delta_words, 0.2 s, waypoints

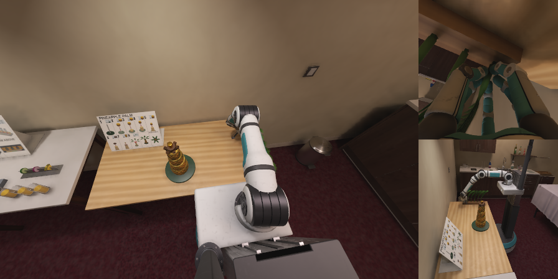R 335 963 693, 68 73 5, 27 -31 91, 17, tips 0 -15 147, 18 -6 148, 10 14 147, -10 14 148, -17 -6 147. Base. Camera 1786, 0 83 55, 100 0 0

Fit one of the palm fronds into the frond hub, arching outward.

R right 1 close 8t500504500i499500499m496495499r501499499l504501500 B500500500
